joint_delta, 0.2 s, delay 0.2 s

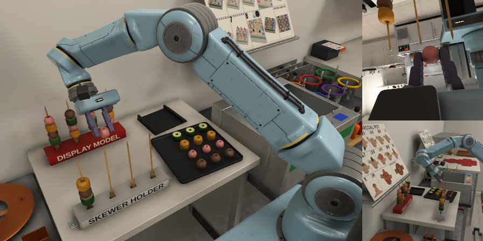R joints -26 49 7 67 -28 124 -13, 493 314 234, -65 0 -76, 0 -100 0, 25. Torso joints 575. Base. Camera -94 481 669, 67 -47 -57, -57 -82 0

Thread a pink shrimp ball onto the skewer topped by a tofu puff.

R453520504460516508546496
